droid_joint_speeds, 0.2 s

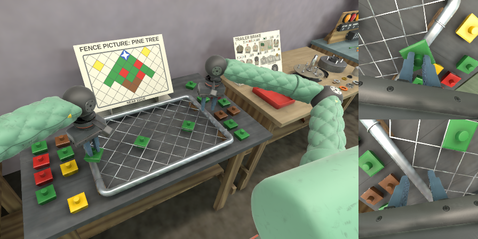R joints 93 75 -80 121 98 -101 81, 613 -424 105, 0 1 -100, 56 83 0, 36. L joints 116 39 -107 113 -71 83 -102, 683 96 121, -1 1 -100, -14 99 1, 16. Torso joints 471. Base. Camera 143 245 710, 53 -55 -65, -68 -73 7

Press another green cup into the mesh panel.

[0.01, 0.30, 0.00, -0.09, -0.05, -0.03, 0.27, 0.67, -0.10, -0.41, 0.12, -0.18, 0.03, -0.05, -0.43, 1.00, -0.001, 0.000, 0.000, 0.00]
